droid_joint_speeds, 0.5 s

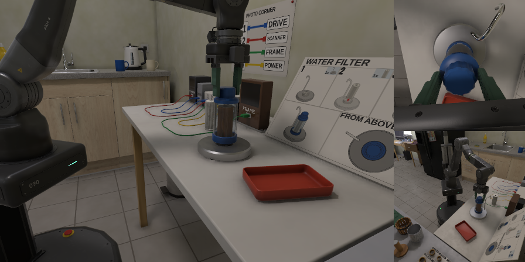R joints -23 41 61 0 78 65, 627 174 946, 0 0 -100, 66 75 0, 57. Torso joints 358. Camera 737 -453 1033, -28 91 -31, 95 30 1

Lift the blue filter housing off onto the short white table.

[0.00, 0.00, -0.01, 0.00, 0.01, 0.52, 0.70, 0.000]
